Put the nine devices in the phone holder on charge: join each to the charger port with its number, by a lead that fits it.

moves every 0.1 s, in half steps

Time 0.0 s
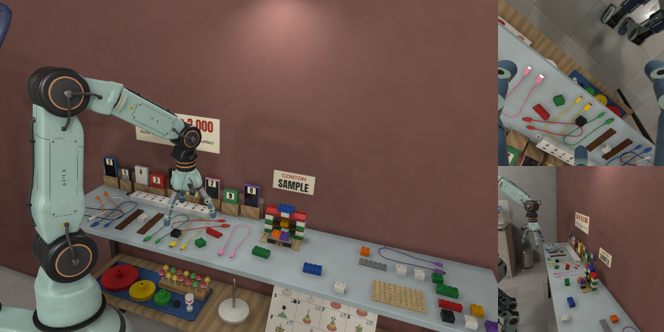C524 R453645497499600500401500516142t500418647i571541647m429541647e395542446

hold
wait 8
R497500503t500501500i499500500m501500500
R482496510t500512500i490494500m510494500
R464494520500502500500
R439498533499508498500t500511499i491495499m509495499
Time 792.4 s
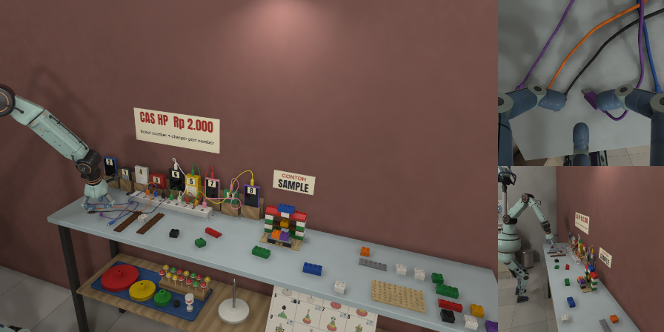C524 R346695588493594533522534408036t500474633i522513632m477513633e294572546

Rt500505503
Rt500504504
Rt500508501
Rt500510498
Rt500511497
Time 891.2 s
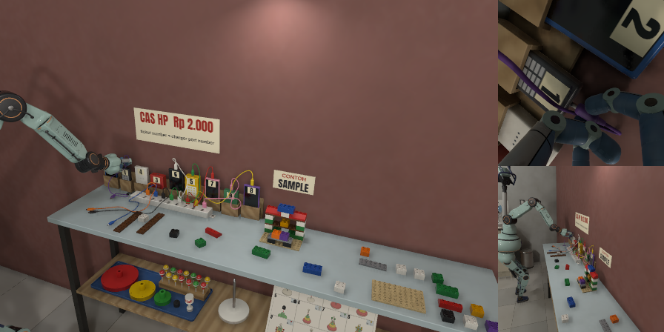C524 R356675649532543584517410540021t500527600i513506632m488507631e289581563

R498500498472500511500
R498500498469500513500
R498500498469500513500
R498500498472500509500
R500500498483500505500
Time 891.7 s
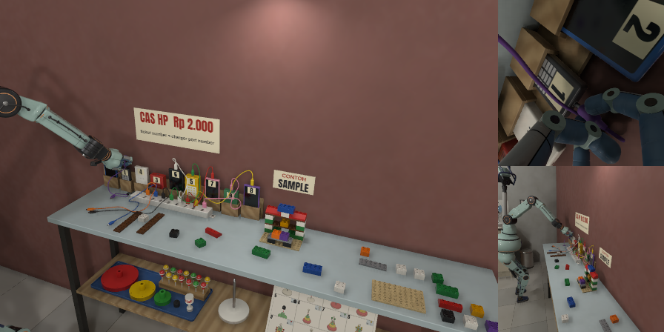C524 R355675648527567569525426562021t500527600i513506631m488507631e286578562

R502500498
hold
hold
hold
R500502500t500500499
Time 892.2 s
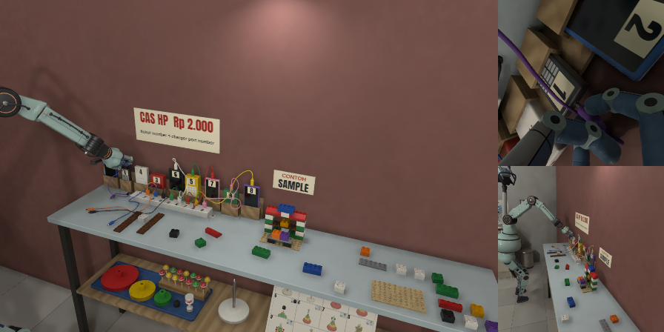C524 R355675648526569568525428564021t500527600i513505631m488507631e286578562

R502504500t500501500
R502506500t500500501
R502506498
R502506498t500500502
R502506500
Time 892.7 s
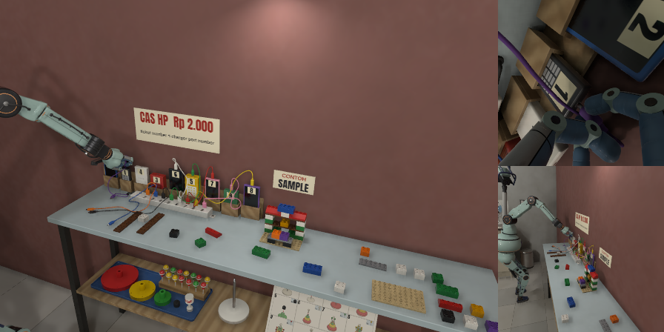C524 R356676648526569568525427564021t500528601i513506631m488507631e286578562

hold
R500504500
hold
hold
hold
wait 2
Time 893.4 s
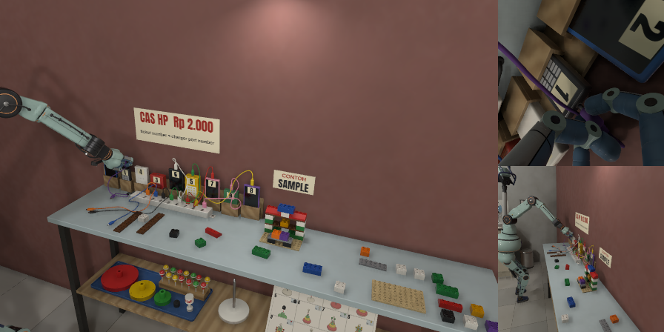C524 R356676648526569568525427564021t500528602i513505631m488507631e287578562

hold
hold
hold
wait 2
R500502500495500503500t500480519i503504502m495502502
R500502500491500504500t500457530i504505502
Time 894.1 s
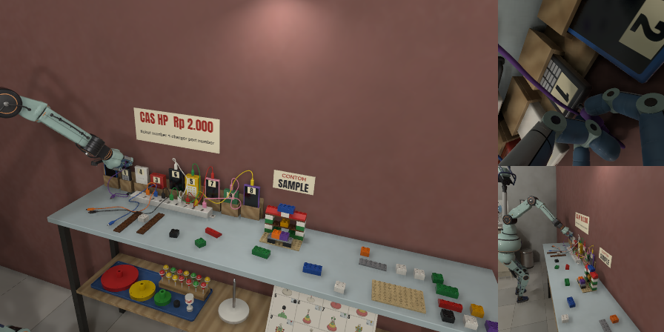C524 R356676648526570567526428565019t500525605i513506631m488507631e287578563

R500502502489500504500i504505502m494503502
R500498502489500504500t500470515m495502501
R502486502491500502500t500482505i501500500m496502501
R504476503t500486504i500499500
R501470504t500492502m498501501
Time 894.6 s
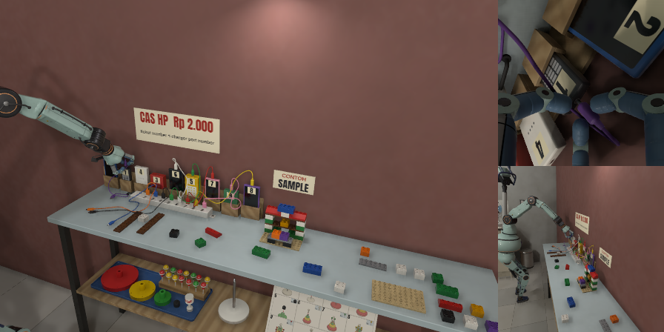C524 R356674648524575561528434570025t500479633i517510633m482510633e286578563

R501468504t500501500m501500500
R501476504t500505499m502499500
R503484505498500500500t500505499
R502492502
hold
